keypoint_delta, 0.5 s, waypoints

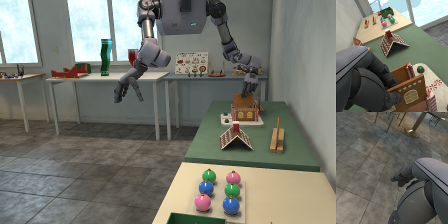R -181 259 1178, 3 99 -17, -94 9 34, 96, tips 15 -12 123, 26 105 124, 5 106 125, -16 106 122, -40 102 103. L 419 355 1583, -29 96 -6, 17 11 98, 0, tips 15 -39 124, 21 -54 125, 5 -53 125, -12 -43 56, -28 -40 51. Base. Camera 1299, -1 26 96, 100 5 0

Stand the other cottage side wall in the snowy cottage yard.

R500500500 L506511498492498503492498503t504475489i499514494m500513493r500500500l500500500 B500500500
